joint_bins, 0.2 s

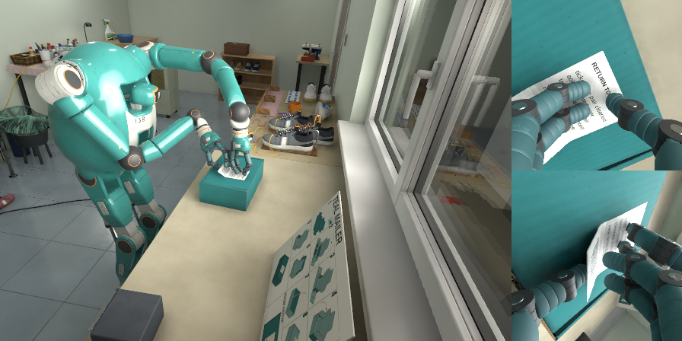R joints 35 -10 -40 92 140 104 -139, 476 -10 869, 67 -39 -64, 71 9 69, 12, tips 0 -15 144, 12 13 145, -12 14 146. L joints 103 19 -107 58 -69 60 26, 553 -17 867, 9 -4 -100, 87 -48 10, 14, tips 0 17 146, 12 -14 146, -12 -13 146. Torso joints 485. Base. Camera 843 -1039 1476, -19 85 -49, 96 26 6

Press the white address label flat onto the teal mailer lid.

119 141 122 151 141 118 107 39 128 127 129 128 128 128 128 128 128 128 128 128 128 128 128 128 46 128 128 128 128 128 128 128 127 128 128 128 128 128
